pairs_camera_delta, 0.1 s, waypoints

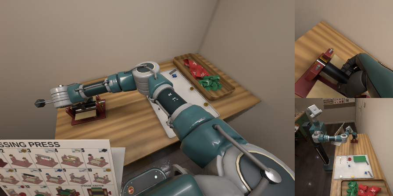R -360 41 617, -2 61 79, -29 -76 58, 24, tips 15 26 124, 21 65 126, 4 65 125, -13 65 122, -27 61 109. Base. Head -23 52. Camera 1385, 0 -61 -79

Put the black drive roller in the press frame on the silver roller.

position x=+0 y=+0 z=+0 rotation rx=+0.0 ry=-0.1 rz=+0.1 grip=+6 thumb thumb_x=+0 thumb_y=-4 thumb_z=+0 index index_x=+0 index_y=+3 index_z=+0 middle middle_x=+0 middle_y=+3 middle_z=+0 ring ring_x=+0 ring_y=+4 ring_z=+0 little little_x=+0 little_y=+3 little_z=+0 | base forward=+0 left=+0 turn_left=+0.0
